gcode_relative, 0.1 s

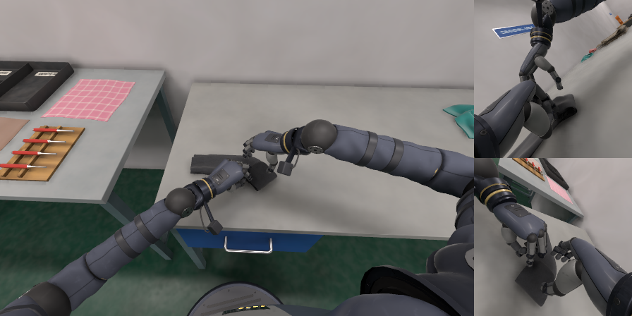R 476 -156 875, 9 8 -99, 75 65 12, 62, tips 15 8 125, 21 86 126, 4 84 126, -13 85 122, -27 83 111. L 450 -121 839, 30 -60 -74, -33 66 -67, 0, tips 21 -44 80, 17 -48 125, 6 -43 74, -10 -40 66, -22 -38 60. Base. Head -12 52. Camera 124 -16 1375, 60 -13 -79, -21 -98 0

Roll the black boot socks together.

T1 G91 G1 X2.6 Y-0.9 Z-5.0 A-0.6 B0.5 C-1.9 S55.1
T1 M100 (index) 0.0 -0.9 0.0
